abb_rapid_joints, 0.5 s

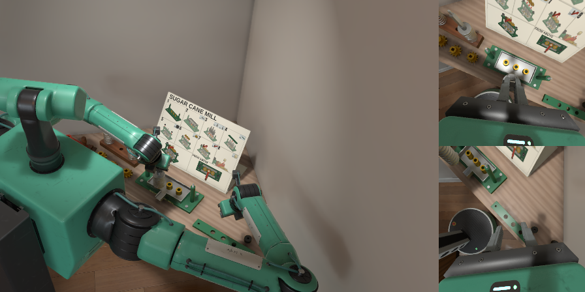R joints 66 75 -87 122 -103 53 -8, 485 -306 173, 23 33 -91, 83 -56 0, 41. L joints 69 18 -90 115 -134 101 109, 495 6 183, 40 11 -91, 26 -97 0, 11. Torso joints 743. Base. Camera -395 -699 1443, 63 33 -71, 54 -84 8
T_ROB_R: MoveAbsJ [66.5,75.1,-86.9,122.2,-102.6,53.1,-8.2], vmax, fine, tool0;
T_ROB_R: g_MoveTo 41.1;
T_ROB_L: MoveAbsJ [69.1,17.9,-90.1,115.1,-134.4,101.3,108.6], vmax, fine, tool0;
T_ROB_L: g_MoveTo 10.7;
Set_torso [743.2];
Set_base [0.0,0.0,0.0];

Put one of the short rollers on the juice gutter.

T_ROB_R: MoveAbsJ [66.5,75.0,-86.9,122.3,-102.8,53.1,-8.0], vmax, fine, tool0;
T_ROB_L: MoveAbsJ [72.2,10.5,-93.9,101.4,-132.7,93.7,106.8], vmax, fine, tool0;
T_ROB_L: g_MoveTo 0.0;
